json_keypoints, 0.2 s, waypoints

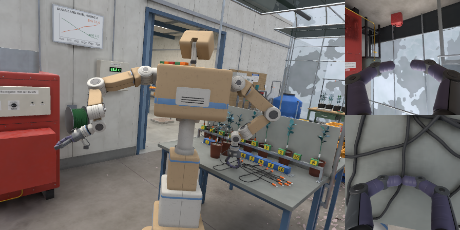R 82 -363 10, 14 -10 -98, -63 -78 -1, 0, tips 0 -9 130, 0 6 130. L -276 680 211, -18 84 -51, -98 -21 0, 25, tips 0 21 130, 0 -20 131. Base. Camera -1373 183 625, 98 -6 -18, -4 -99 9
{"right": {"points": [65.6, -350.3, 128.3, 88.8, -355.0, 10.3, 76.1, -370.5, 10.1], "thumb": [0.0, -9.2, 129.6], "index": [0.0, 5.8, 130.5]}, "left": {"points": [-254.3, 579.3, 271.9, -298.2, 675.7, 211.3, -254.4, 685.2, 211.1], "thumb": [0.0, 21.0, 130.4], "index": [0.0, -20.4, 130.6]}, "base": [0.0, 0.0, 0.000]}

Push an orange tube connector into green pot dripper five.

{"right": {"points": [67.5, -352.8, 153.5, 83.2, -351.3, 34.2, 70.4, -366.7, 34.0], "thumb": [0.0, -4.5, 126.7], "index": [0.0, -3.1, 125.7]}, "left": {"points": [-254.4, 579.6, 271.7, -298.6, 676.0, 211.0, -254.4, 685.5, 210.9], "thumb": [0.0, 21.1, 130.6], "index": [0.0, -21.1, 130.5]}, "base": [0.0, 0.0, 0.001]}
